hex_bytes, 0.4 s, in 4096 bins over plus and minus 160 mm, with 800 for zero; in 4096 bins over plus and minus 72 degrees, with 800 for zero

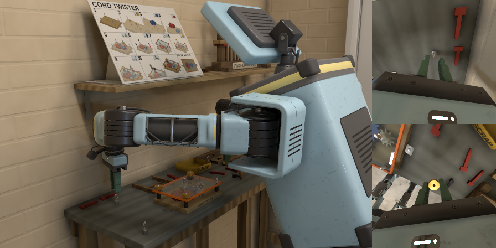R 154 445 1418, -1 100 0, -10 0 99, 26. L -247 475 1221, 0 100 -1, -52 1 86, 24. Base. Camera 540, 0 21 98, 100 1 0

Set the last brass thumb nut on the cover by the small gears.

A403C4750800800800FFF800800800800800800C91800800800
